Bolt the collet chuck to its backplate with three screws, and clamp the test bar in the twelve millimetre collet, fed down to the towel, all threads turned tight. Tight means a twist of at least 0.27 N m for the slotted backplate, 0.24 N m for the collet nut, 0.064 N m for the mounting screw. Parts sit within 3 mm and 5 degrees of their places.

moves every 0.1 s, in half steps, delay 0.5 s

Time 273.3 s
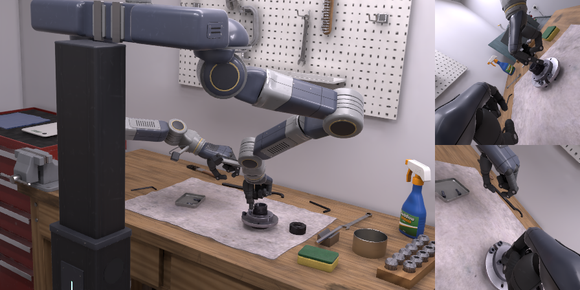C514 R532653647502600507516493598000t521544581i517550625m506544575r490540566l478539560e575565573 L518646688549586513419540543008t518470606i518436608m506456574r490460566l479461560e400605669

R497498503498384501500e482534561
R498498505498384501500e475552562
R499500503500386500500e464552577
R496498502500386500500
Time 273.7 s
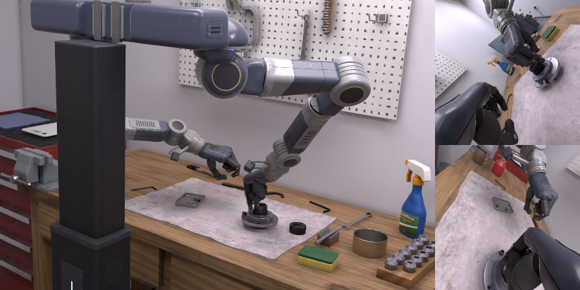C514 R532653647496600506440493580000t521544581i518548624m506544575r490540566l478539560e577547579 L517646688549586513419540543008t518470606i518436608m506456574r490460566l479461560e400605668

R494498500497384499500
R491498504497384499500e431522595
R491498504500392500500e435518578
R494498500500434500500e459508547
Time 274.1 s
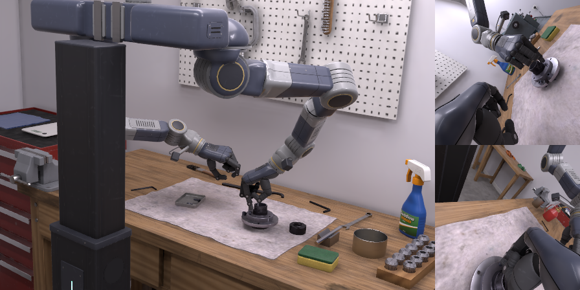C514 R532653648494600501400494505000t521544581i518547624m506544575r490540566l478539560e574552592 L517646688549586513419540543008t518470606i518436608m506456574r490460566l479461560e400605668

R497498499499476498500
hold
hold
R497510499
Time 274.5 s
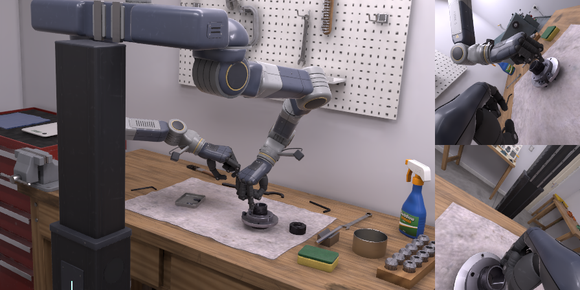C514 R532653648495600495432493427000t521544581i518547624m506544575r490540566l478539560e562557612 L517646688549586513419540543008t518470606i518436608m506456574r490460566l479461560e400605668

R496518500499500503500
R496518500
R497518499502510499500
R497520499502550499500
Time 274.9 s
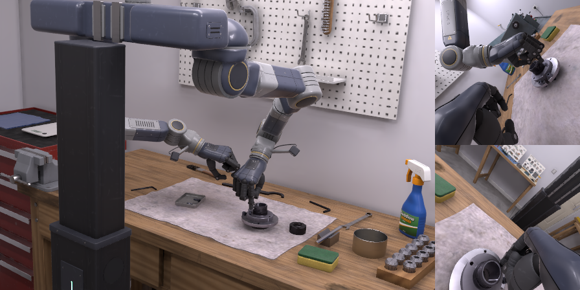C514 R532653648497600494448494415000t521544581i518547624m506544575r490540566l478539560e557558618 L517646688549586513419540543008t518470606i518436608m506456574r490460566l479461560e400605668

R501520502502592499500
R505518502502612499500i499504501
R507518501502618499500
R507518501502618499500i498506502e554502388
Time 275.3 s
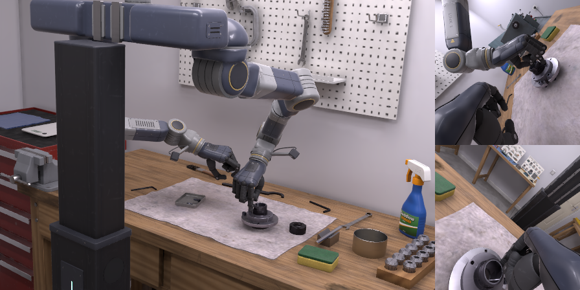C514 R531655648496600493447492415000t521544581i518546624m506544575r490540566l478539560e555560618 L517646688549586513419540543008t518470606i518436608m506456574r490460566l479461560e400605668

R509518501501618497500
R511518500501616497500i498506502
R510518498502612499500
R509518496502606499500
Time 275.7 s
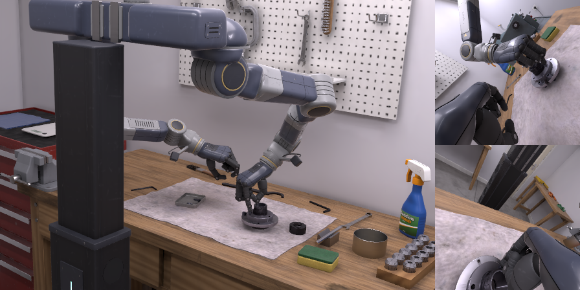C514 R530655648493600497406492467000t521544581i518544623m506544575r490540566l478539560e565561605 L517646688549586513419540543008t518470606i518436608m506456574r490460566l479461560e400605669

R507518495500598500500i498507502
R505516496500596500500i498508503
R507516497500598500500i498509503e493502535
R507516495500602500500i498509503e494566490
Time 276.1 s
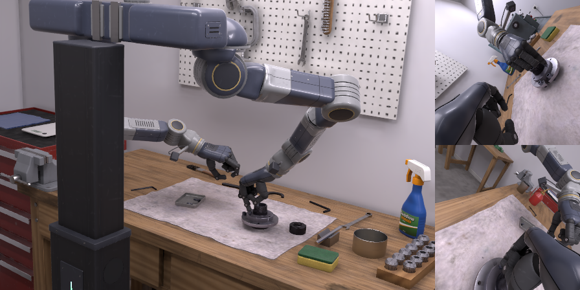C514 R531655649494600503414493551000t521544581i518545623m506544575r490540566l478539560e575558582 L517646688549586513419540543008t518470606i518436608m506456574r490460566l479461560e400605669

R503512490499604498500i499502500e484626446
R499502487497606499500e465644452
R499500487497610499500e444640490
R497500493497614499500e425634522
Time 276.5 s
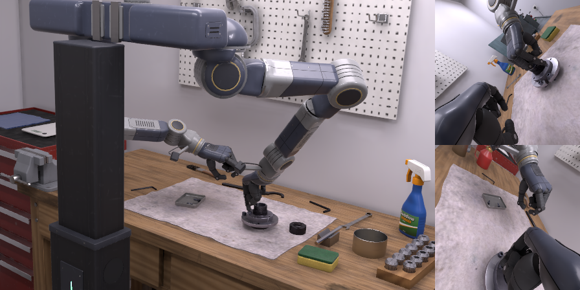C514 R531655650497600508472492596000t521544581i518546624m506544575r490540566l478539560e577549582 L517646688549586513419540543008t518470606i518436608m506456574r490460566l479461560e401605669

R497500497499618498500e407624538
R498500494499614498500
R494488491497574499500
R494474491497522499500i499503501
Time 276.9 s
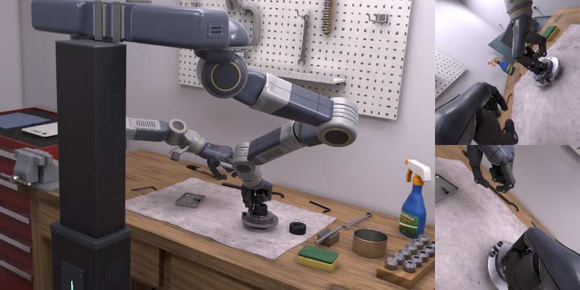C514 R532657649503600507549493587000t521544581i517550625m506544575r490540566l478539560e573571575 L518646688549586513419540543008t518470606i518436608m506456574r490460566l479461560e400605669

R500478496502460499500e542464487
R503490497502410499500i500501500e584420464
R504498494500392500500i500499500e593392453
R502500495498390501500i500498499
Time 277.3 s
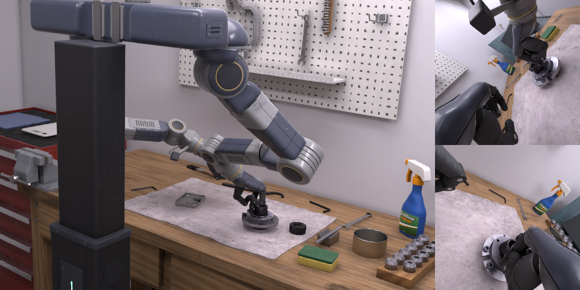C514 R532657648507600502597493524000t521544581i517548625m506544575r490540566l478539560e554597581 L517646689549586513419540543008t518470606i518436608m506456574r490460566l479461560e400605669

R500500496498390501500i500499500e568370470
R499500498501392502500e551368488
R499498498501394502500
R499498498501394502500
